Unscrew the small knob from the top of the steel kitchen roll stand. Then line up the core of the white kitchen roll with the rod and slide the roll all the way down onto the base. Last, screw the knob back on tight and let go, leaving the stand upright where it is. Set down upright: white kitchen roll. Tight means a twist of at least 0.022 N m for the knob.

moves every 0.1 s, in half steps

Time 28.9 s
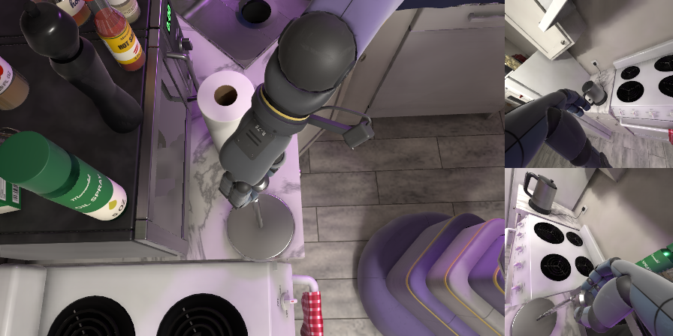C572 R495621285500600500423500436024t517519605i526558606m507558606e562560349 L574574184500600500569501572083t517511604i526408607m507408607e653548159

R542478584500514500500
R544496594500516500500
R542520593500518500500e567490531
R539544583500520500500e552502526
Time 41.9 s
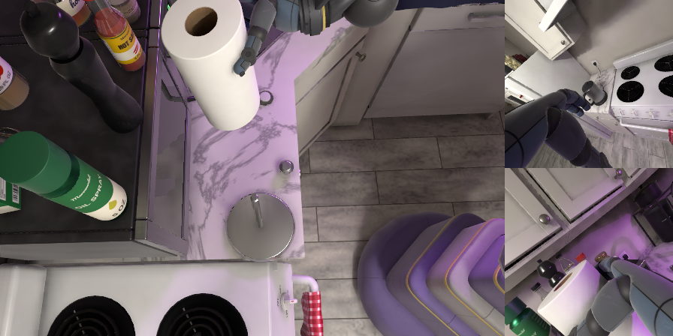C572 R481597322428512431431501572083t517487603i526586607m507586607e591578369 L574574184500600500569501572083t517511604i526408607m507408607e653548159

R515402453499498502500e492386469
R522416433e487392458
R527442411500498502500e477416456
R531466400
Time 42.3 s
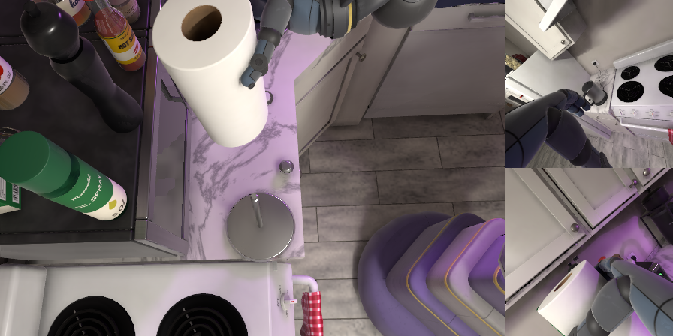C572 R484583309429511431430500572083t516487603i526586607m507586607e588555361 L574574184500600500569501572083t517511604i526408607m507408607e653548159

R532486397498498500500
R533496399498496500500t501506501i500486501m500492501e447482470
R530500412e446482466
R524498430e453492470
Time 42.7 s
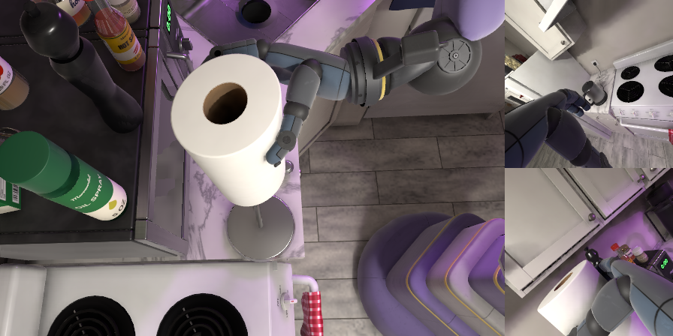C572 R491582286430511430429501571083t517487602i526586607m507586607e578550354 L574574184500600500569501572083t517511604i526408607m507408607e653548159

R519498452e466498478
R513498470e478496485
R507496488e489496490
Re495500497
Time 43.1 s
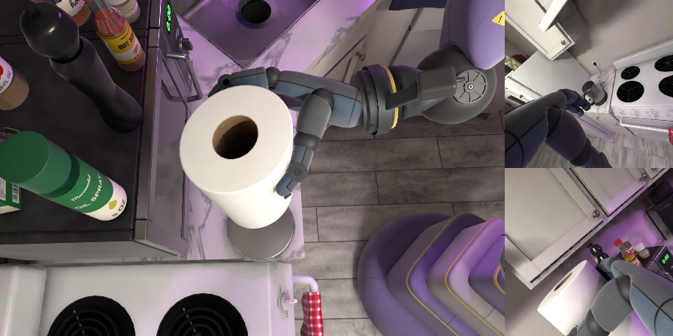C572 R493583280430511430429501571083t517487602i526585607m507585607e573549350 L574574184499600500569501572083t517511604i526408607m507408607e653548159

hold
hold
R504500501499498502500
R507506502498498507500
